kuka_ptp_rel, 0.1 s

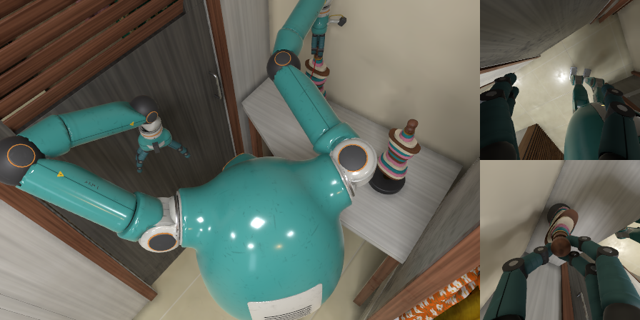R joints 113 4 99 64 -95 -104 155, 555 -343 308, 0 -1 -100, -93 36 0, 6, tips 0 -14 144, 12 16 146, -12 2 144. L joints -6 140 33 137 -53 65 -29, 267 245 277, 6 8 -100, 6 -100 -8, 126, tips 0 75 145, 12 -74 147, -12 -74 147. Torso joints 485. Base. Camera -373 57 1113, 56 -4 -82, -22 -97 -10

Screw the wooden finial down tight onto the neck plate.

R: GRIP(0.0)
R: SET_thumb({thumb_x 0.0, thumb_y -9.6, thumb_z 4.9})
R: SET_index({index_x 0.0, index_y 8.5, index_z 3.9})
R: SET_middle({middle_x 0.0, middle_y 2.8, middle_z 1.9})
